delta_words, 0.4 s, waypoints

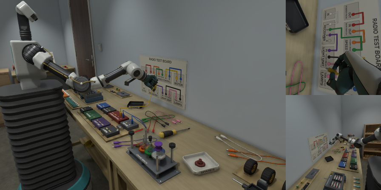R 79 361 1222, 66 74 -6, 16 -6 98, 1, tips 19 35 106, 19 56 108, 7 45 62, -10 43 56, -22 42 51. Base. Camera 533, -1 31 95, 100 3 0

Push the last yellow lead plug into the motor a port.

R right 0 close 1t501511494i503489493m500499500r500500500l500500500 B445519499
